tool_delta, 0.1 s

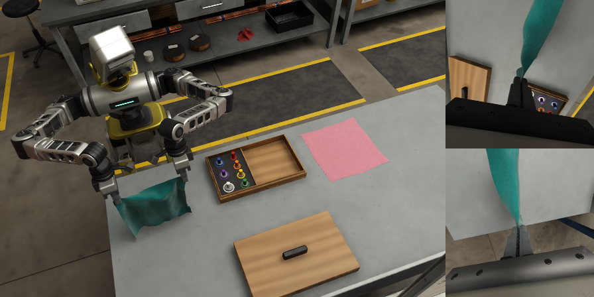R -429 983 584, 7 98 -18, 38 -19 -90, 3. L -207 978 659, 5 98 -20, -34 21 92, 2. Base. Camera 1238, -6 78 62, 100 8 0

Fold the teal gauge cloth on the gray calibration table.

R497504494499500504498 L501495496500497501498
